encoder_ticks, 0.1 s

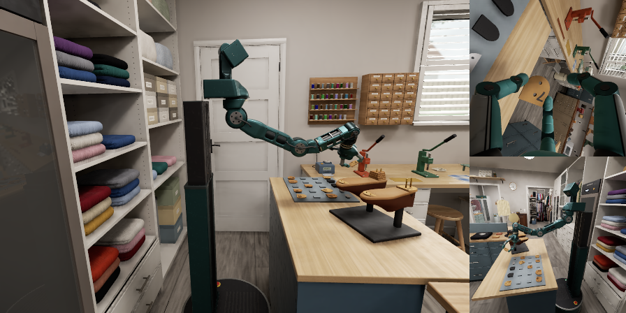R joints -1 58 57 30 -111 -10, 729 142 1120, 60 57 -56, 70 -4 71, 58, tips 0 -45 153, 40 23 152, -18 11 153. Torso joints 737. Base. Camera 141 -1209 1433, -6 98 -21, 100 6 -2
2039,2707,2698,2385,782,1936,58,0,-45,153,40,23,152,-18,11,153,737,0,0,2048

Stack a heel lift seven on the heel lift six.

2072,2711,2713,2514,780,2140,43,0,-36,151,40,23,153,-10,6,149,737,0,0,2048
